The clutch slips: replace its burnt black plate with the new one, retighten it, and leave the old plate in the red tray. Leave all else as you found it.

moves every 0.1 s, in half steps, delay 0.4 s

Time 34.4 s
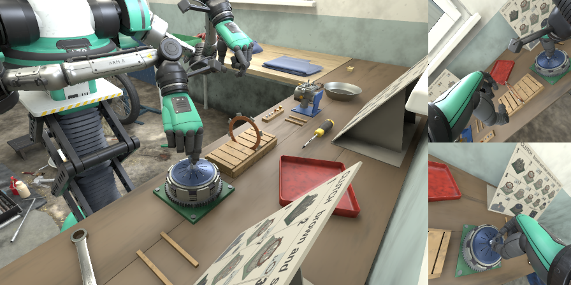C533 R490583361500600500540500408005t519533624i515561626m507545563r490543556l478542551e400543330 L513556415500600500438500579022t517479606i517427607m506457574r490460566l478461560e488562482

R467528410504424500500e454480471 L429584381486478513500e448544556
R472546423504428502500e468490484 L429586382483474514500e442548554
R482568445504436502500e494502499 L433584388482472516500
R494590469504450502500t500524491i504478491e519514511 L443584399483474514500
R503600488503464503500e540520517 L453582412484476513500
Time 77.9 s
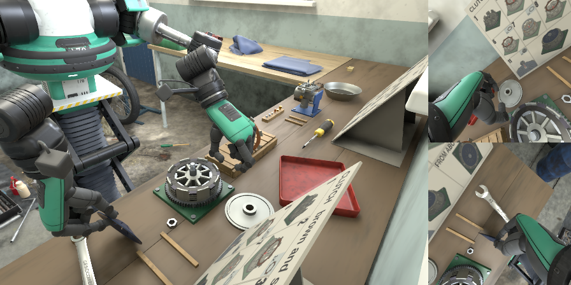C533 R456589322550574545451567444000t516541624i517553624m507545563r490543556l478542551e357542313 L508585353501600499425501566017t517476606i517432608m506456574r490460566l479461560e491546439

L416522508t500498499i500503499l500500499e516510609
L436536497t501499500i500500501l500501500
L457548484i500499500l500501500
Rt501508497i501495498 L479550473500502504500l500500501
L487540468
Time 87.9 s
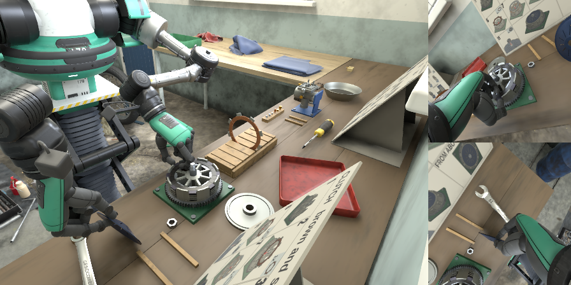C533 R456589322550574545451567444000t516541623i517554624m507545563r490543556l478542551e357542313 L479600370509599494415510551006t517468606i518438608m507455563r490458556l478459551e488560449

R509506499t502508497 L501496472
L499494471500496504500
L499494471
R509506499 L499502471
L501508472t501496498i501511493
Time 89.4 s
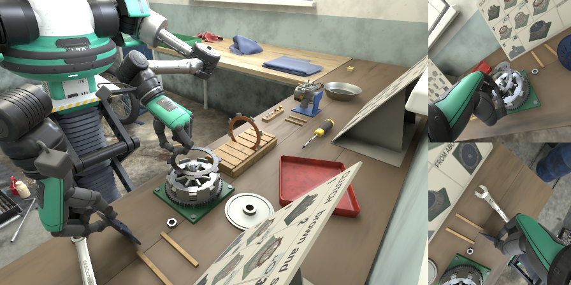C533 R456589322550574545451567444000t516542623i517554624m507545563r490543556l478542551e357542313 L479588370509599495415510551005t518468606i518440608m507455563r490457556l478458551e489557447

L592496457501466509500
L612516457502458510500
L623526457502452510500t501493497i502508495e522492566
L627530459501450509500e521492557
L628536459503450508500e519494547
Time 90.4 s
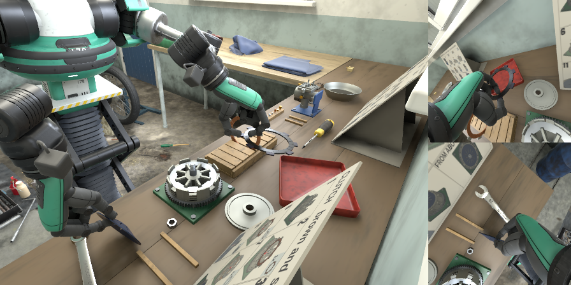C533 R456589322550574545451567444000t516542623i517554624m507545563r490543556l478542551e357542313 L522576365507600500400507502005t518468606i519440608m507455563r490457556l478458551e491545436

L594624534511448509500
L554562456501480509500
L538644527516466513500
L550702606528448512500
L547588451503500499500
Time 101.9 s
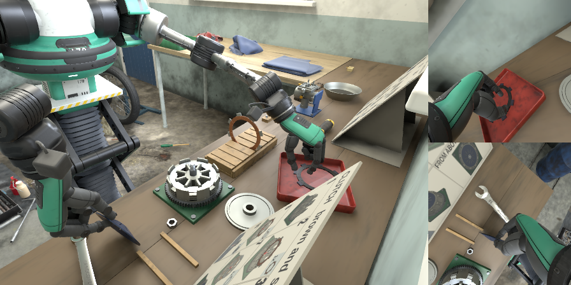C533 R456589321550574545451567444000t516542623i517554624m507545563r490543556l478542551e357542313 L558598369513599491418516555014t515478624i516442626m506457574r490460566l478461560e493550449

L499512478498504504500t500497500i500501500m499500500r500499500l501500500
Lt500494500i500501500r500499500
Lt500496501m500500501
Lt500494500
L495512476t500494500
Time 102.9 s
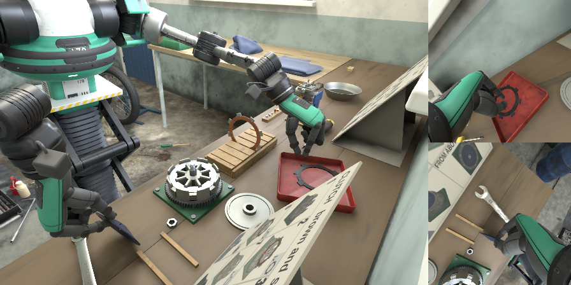C533 R456589321550574545451567444000t516542623i517554624m507545563r490543556l478542551e357542313 L556588372512599491417515554000t515467624i517448626m506457574r490459566l479461560e495547455

L487452546487482551500e506470633
L489470561485478561500
L490480570481476564500
L489490571481474566500
L488496569482474566500
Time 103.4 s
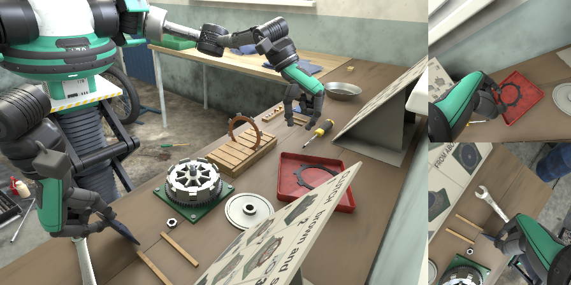C533 R456589321550574545451567444000t516542623i517554624m507545563r490543556l478542551e357542313 L552571383486597482410495543014t515474624i515433625m506456575r490460566l479461560e498541463

L483504565482474568500
L480508561482474568500
L474516556482476568500
L467526551480476567500
L463538545483474565500e452486627
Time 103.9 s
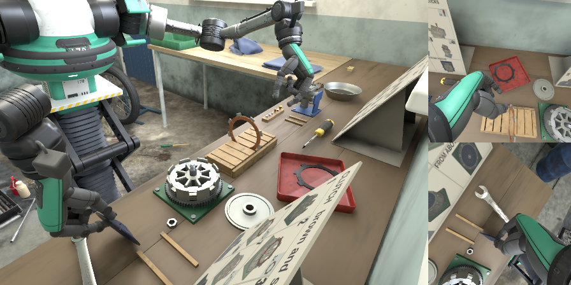C533 R456589321550574545451567444000t516542623i517554624m507545563r490543556l478542551e357542313 L546565400447575461415455527014t515474625i515433625m506456575r490460566l479461560e498539475

L462550534486474564500e450480618
L465562522486478557500e454482598
L474574511491482546500
L485574500495488533500
L492572494497494523500
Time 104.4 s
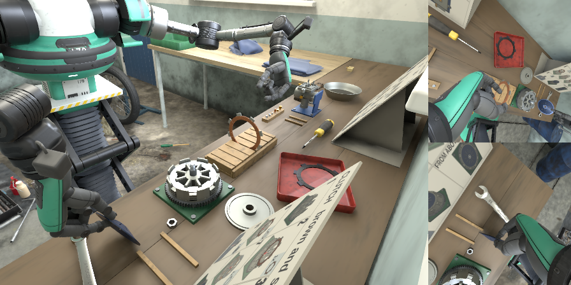C533 R456589322550574545451567444000t516542623i517554624m507545563r490543556l478542551e357542313 L535569416429523433452415522014t515474625i515433625m506456575r490460566l479461560e491542497

L497554492501496513500
L499532493
hold
L501514492503502503500
hold
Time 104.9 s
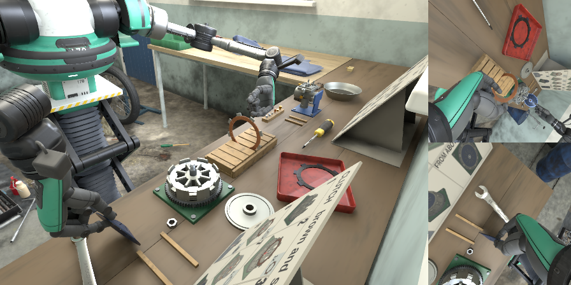C533 R456589321550574545451567444000t516542623i517554624m507545563r490543556l478542551e357542313 L530582417434500425472407525014t515474625i515433625m506456575r490460566l479461560e488545502

hold
L488514477502500505500
L475516463504500506500
L471518457
L476518459
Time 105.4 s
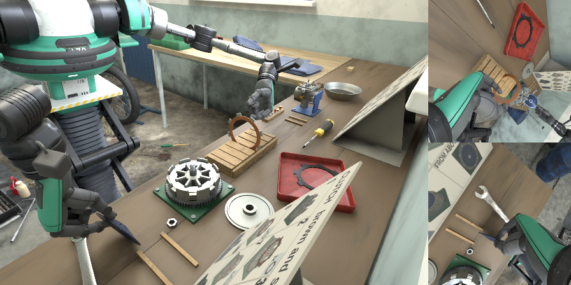C533 R456589321550574545451567444000t516542623i517554624m507545563r490543556l478542551e357542313 L530583417434500425472407525014t515474625i515433625m506456575r490460566l479461560e488545501

L481518468507498505500
L486518477
L496518485
hold
hold
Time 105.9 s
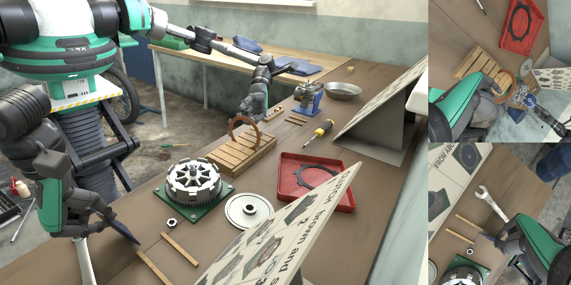C533 R456589321550574545451567444000t516542623i517554624m507545563r490543556l478542551e357542313 L522583409434499425473407525014t515474625i515433625m506456575r490460566l479461560e488547500

hold
L504520495
hold
hold
L504518495
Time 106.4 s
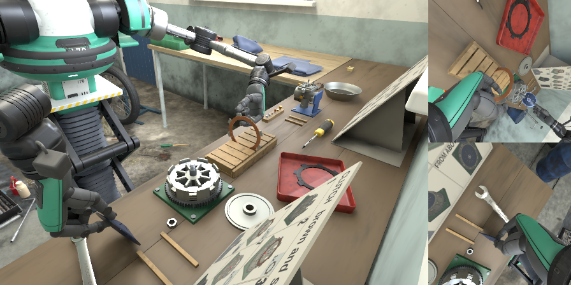C533 R456589321550574545451567444000t516542623i517554624m507545563r490543556l478542551e357542313 L521583407434499425473407525014t515474625i515433625m506456575r490460566l479461560e488547500

hold
hold
Lt500496500i500501500
Lt500494500i500504500
hold
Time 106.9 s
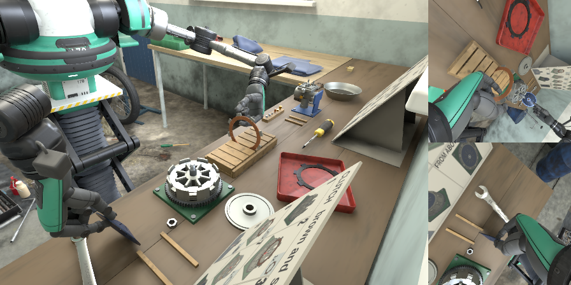C533 R456589321550574545451567444000t516542623i517554624m507545563r490543556l478542551e357542313 L521583407434499425473407525014t515474625i515433625m506456575r490460566l479461560e488547500

Lt500495500i500504500
Lt500500499i500504500
Lt500500499i500504500
Li500504500
Lt500495499i500502499m500500499
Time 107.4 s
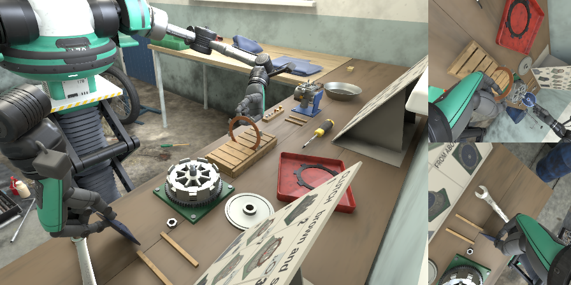C533 R456589321550574545451567444000t516542623i517554624m507545563r490543556l478542551e357542313 L521583407434499425473407525007t515469625i515436625m506457574r490460566l479461560e488547500

Lt501492499i501504499m500500497r500500497l500500498
Rt500507497 Ll500500497
Lm500500497r500500497
Lt500494499m500500497r500500497l500500497
Li500504498m500500497r500500497
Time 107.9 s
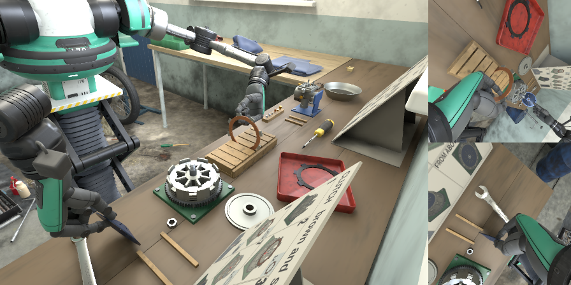C533 R456589321550574545451567444000t516542623i517554624m507545563r490543556l478542551e357542313 L521583407434499425473407525006t515469624i515439625m506456574r490460566l479461560e488547500

Lm500500497l500499498
hold
Lt500494498m500500497r500499499l500499499
L505522493
hold
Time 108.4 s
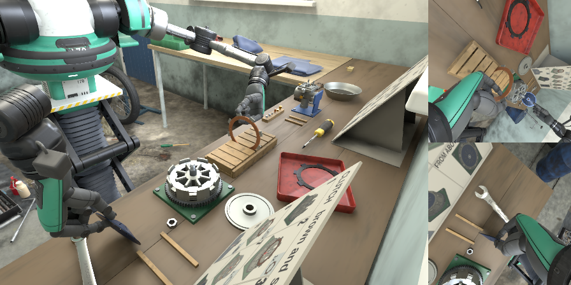C533 R456589321550574545451567444000t515542623i517554624m507545563r490543556l478542551e357542313 L521583407434499425473407525006t515468625i516439625m506456569r490460561l479461555e488547500

Lr500499499
L506520496
hold
Lt501490497i501507498l500500499
L506518496t501485496i502511497m500499499r499499498l500499498
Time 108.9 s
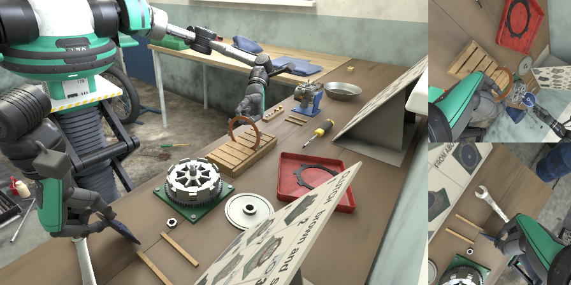C533 R456589321550574545451567444000t515542623i517554624m507545563r490543556l478542551e357542313 L520583407434499425473407525006t515469624i516439625m507456566r490459560l478460554e488547500

L506512496m500499498
L506502496t501486496i502512497m500499498r500499498
L507488494t501488496i502514496m500500498r500499498l500499499
L509476495510498502500i502514495
L506474492513502495500
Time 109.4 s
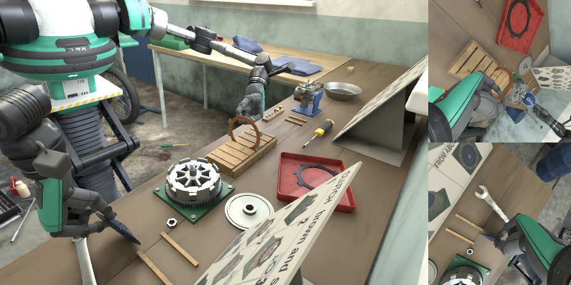C533 R456589321550574545451567444000t515542623i517554624m507545563r490543556l478542551e357542313 L521582407434499425473407525005t515467624i516439625m507456565r490458558l478459553e488547500

L499478482513508484500
L490492472516514472500
L485510465519518460500
L477520453519522456500
L469522445515526454500
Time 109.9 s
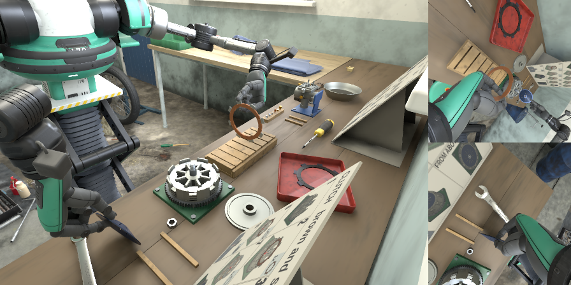C533 R456589321550574545451567444000t515542623i517554624m507545563r490543556l478542551e357542313 L520572406432503427470408524005t515467624i516439625m507455563r490457556l478458551e488544501

L462520440512530453500
L452516434509532454500
L443510430507534457500
L433506423506536461500
Rt502507498 L426504418503536462500
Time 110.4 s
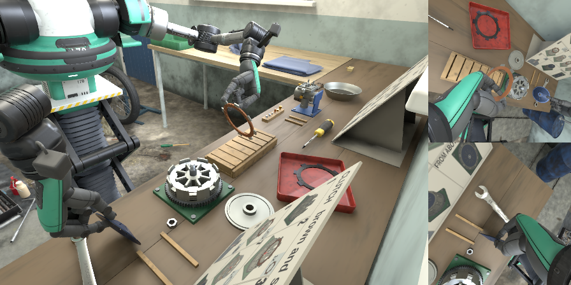C533 R456589321550574545451567444000t515542623i517554624m507545563r490543556l478542551e357542313 L510569398425537445442423527005t515467624i516439625m507455563r490457556l478458551e492545493

L421502416503538462500
L416500416503538462500
L414500417503538462500
L412502416501538461500
L410502416501538461500
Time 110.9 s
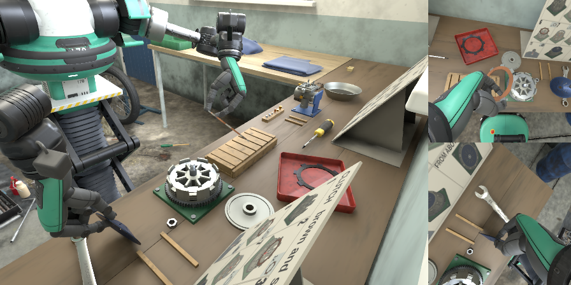C533 R456589321550574545451567444000t515542623i517554624m507545563r490543556l478542551e357542313 L500571389439573469422450536004t515467624i516439625m507455563r490457556l478458551e495546481

L416508416504536465500t501490497
L424518418505530467500i500504499l501500499
L462496457493510510500t499506503i498492504m499501511r500503510l501503508
Lt499503502i499495503
L475488467t499501502i499498502
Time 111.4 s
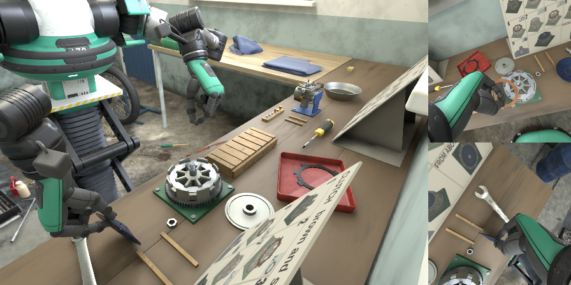C533 R456589321550574545451567444000t516542623i517554624m507545563r490543556l478542551e357542313 L489573378474596492418483554000t516459622i517447622m507455563r490457556l478458551e496546461

L458494456492512508500t500497501i500504501
Lt500496500
L459496454t500496500i501505500
Lt500500501i500499500
Lt500515503i499485502
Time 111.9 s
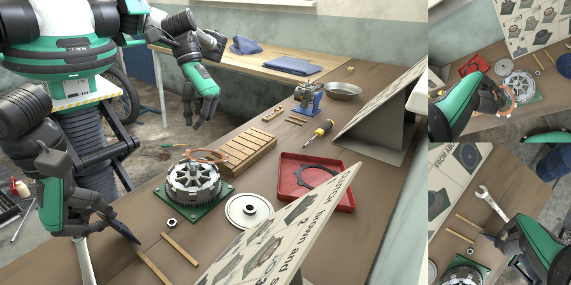C533 R456589322550574545451567444000t516542623i517554624m507545563r490543556l478542551e357542313 L489573379474596492418482554000t515461624i516443626m506456574r490460566l479461559e496547461

R509506499 Lt499527503i498469502
Lt501544499i499456499
Lt501536497i500460495
Lt501528495
hold
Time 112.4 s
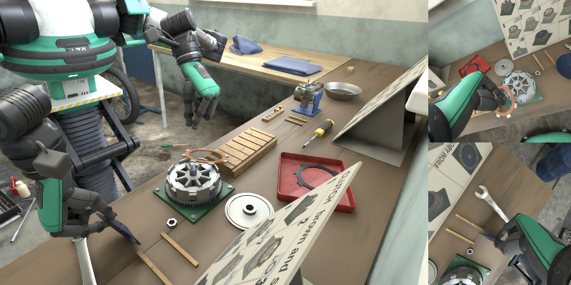C533 R456589322550574545451567444000t516542623i517554624m507545563r490543556l478542551e357542313 L489573379474596492418483554002t515466627i516441627m506456574r490460566l479461559e496547461

hold
hold
hold
L452506460489512506500t500496501i499500500
L447516466484512502500t500488501i500505500
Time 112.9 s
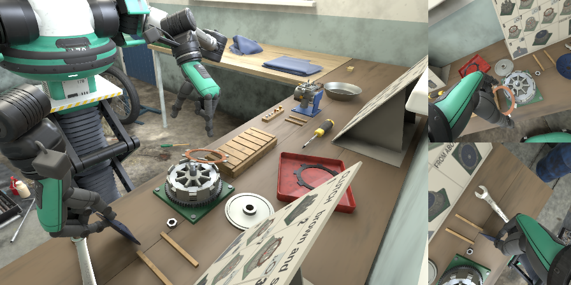C533 R456589321550574545451567444000t516542623i517554624m507545563r490543556l478542551e357542313 L489573379474596492418482554068t515511623i515399625m506456574r490460566l479461559e496547461

L443520471482510501500t500485500i500510500
L440518468481510503500t499486496i500510498e490494631
L437516464480512502500t500488489i500510491
L434516461479514504500t500488484i500512483
L432518460479514504500t501490487i501511485
